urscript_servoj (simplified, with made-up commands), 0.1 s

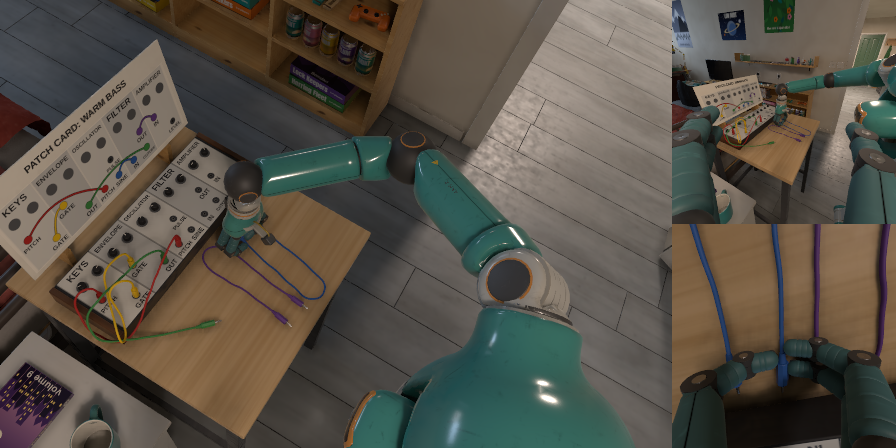R joints 57 61 -53 86 74 -82 -34, 496 -332 1, 0 -1 -100, 37 93 -1, 6, tips 0 -14 130, 12 8 131, -12 10 131. L joints 16 37 34 132 -62 78 -120, 326 207 350, 28 -96 -7, -96 -28 -2, 126, tips 0 75 145, 12 -74 147, -12 -74 147. Torso joints 475. Base. Camera 286 175 1071, 3 -51 -86, -93 -33 15
right: servoj([0.9924, 1.0613, -0.9192, 1.5051, 1.2850, -1.4393, -0.5921])
right: rq_move(242)
right: set_thumb([0.000, -0.014, 0.130])
right: set_index([0.012, 0.008, 0.131])
right: set_middle([-0.012, 0.010, 0.131])
left: servoj([0.2843, 0.6487, 0.5956, 2.3067, -1.0815, 1.3664, -2.0998])
left: rq_move(0)
left: set_thumb([0.000, 0.075, 0.145])
left: set_index([0.012, -0.074, 0.147])
left: set_middle([-0.012, -0.074, 0.147])
set_torso([0.475])
set_base([0.000, 0.000, 0.0000])

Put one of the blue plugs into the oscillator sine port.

right: rq_move(255)
right: set_thumb([0.000, -0.007, 0.125])
right: set_index([0.012, 0.004, 0.128])
right: set_middle([-0.012, 0.004, 0.128])
set_base([0.000, 0.000, -0.0002])
